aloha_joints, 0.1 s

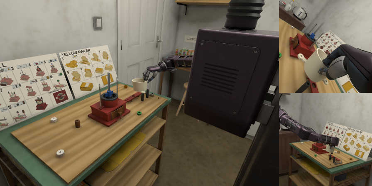R joints 48 61 -56 61 143 -62 -91, 531 -321 154, 23 41 -88, 44 76 47, 0, tips 13 31 104, 18 43 106, 4 42 104, -9 46 101, -23 39 91. Torso joints 720. Base. Camera -35 441 523, 57 -70 -43, -76 -65 5
[0.836, 1.072, -0.969, 1.061, 2.501, -1.084, -1.591, 0.00, 0.013, 0.031, 0.104, 0.018, 0.043, 0.106, 0.004, 0.042, 0.104, -0.009, 0.046, 0.101, -0.023, 0.039, 0.091, 0.720, 0.000, 0.000, 0.000]

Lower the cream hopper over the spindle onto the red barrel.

[0.831, 1.185, -0.960, 1.303, 2.477, -0.898, -1.412, 0.00, 0.016, 0.051, 0.096, 0.017, 0.031, 0.101, 0.004, 0.037, 0.101, -0.010, 0.045, 0.101, -0.023, 0.039, 0.091, 0.721, 0.000, 0.000, 0.000]
